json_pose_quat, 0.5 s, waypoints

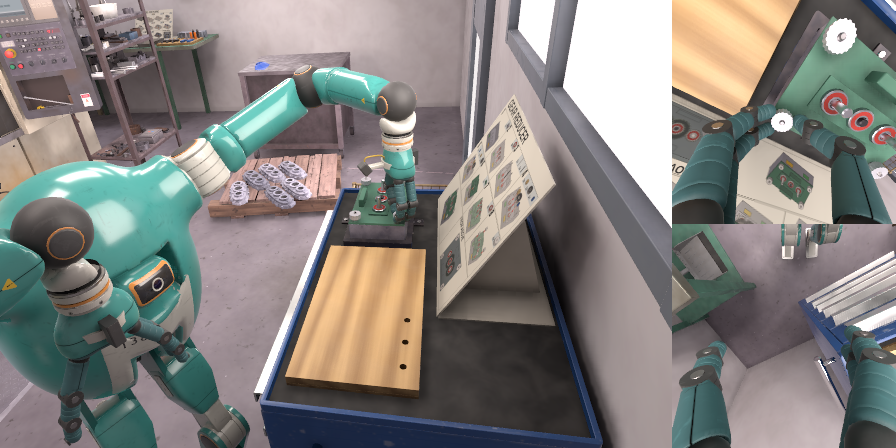R 367 -149 1074, 0 0 -100, 0 100 0, 126, tips 0 -75 146, 12 74 147, -12 74 147. L 418 444 1040, 0 0 -100, -81 59 0, 18, tips 0 18 146, 12 -17 147, -12 -18 147. Base. Camera 842 -281 1534, -54 66 -52, 80 59 -8
{"right": {"position": [0.367, -0.149, 1.074], "rotation": [0.001, 0.000, 1.000, 0.000], "gripper": 0.126, "thumb": [0.000, -0.075, 0.146], "index": [0.012, 0.074, 0.147], "middle": [-0.012, 0.074, 0.147]}, "left": {"position": [0.418, 0.444, 1.040], "rotation": [0.000, 0.452, -0.892, -0.001], "gripper": 0.018, "thumb": [0.000, 0.018, 0.146], "index": [0.012, -0.017, 0.147], "middle": [-0.012, -0.018, 0.147]}, "base": [0.000, 0.000, 0.000]}

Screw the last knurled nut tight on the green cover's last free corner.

{"right": {"position": [0.367, -0.149, 1.073]}, "left": {"rotation": [0.000, 0.343, -0.939, -0.001], "gripper": 0.001, "thumb": [0.000, 0.004, 0.141], "index": [0.012, -0.009, 0.144], "middle": [-0.012, -0.007, 0.144]}}
